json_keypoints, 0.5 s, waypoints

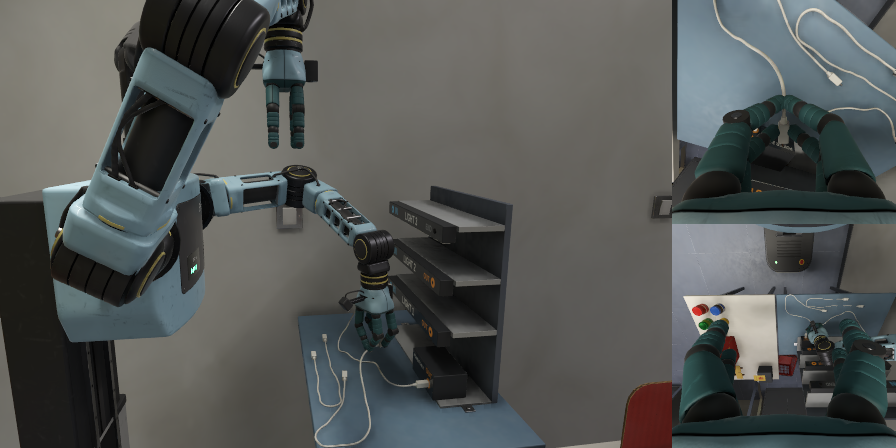R 282 -47 575, 0 0 -100, 0 100 0, 112, tips 19 -66 131, 19 66 131, -19 66 131, -19 -66 131. L 476 109 135, 4 2 -100, -45 89 0, 0, tips 19 5 132, 19 -5 132, -19 -12 131, -19 11 131. Base. Camera 264 -735 564, 14 97 -18, 99 -14 0
{"right": {"points": [281.9, -47.1, 695.0, 281.6, -113.1, 575.1, 281.6, 18.6, 574.9], "thumb": [18.6, -65.9, 131.1], "index": [18.6, 65.7, 131.2], "middle": [-18.6, 65.7, 131.2], "ring": [-18.6, -65.7, 131.2]}, "left": {"points": [471.3, 106.6, 255.1, 471.1, 117.7, 135.2, 480.1, 99.8, 135.2], "thumb": [18.9, 4.9, 131.7], "index": [18.6, -4.9, 132.2], "middle": [-18.6, -11.6, 130.8], "ring": [-18.6, 11.2, 130.9]}, "base": [0.0, 0.0, 0.000]}

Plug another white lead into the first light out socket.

{"right": {"points": [281.6, -47.1, 695.0, 281.5, -113.2, 575.1, 281.4, 18.5, 574.9]}, "left": {"points": [489.0, 93.8, 280.8, 494.3, 104.5, 161.0, 496.3, 84.6, 161.0], "thumb": [18.8, -17.6, 117.9], "index": [18.6, 28.7, 108.1], "middle": [-18.6, 19.2, 112.1], "ring": [-18.6, -20.0, 112.2]}, "base": [0.1, 0.0, 0.000]}
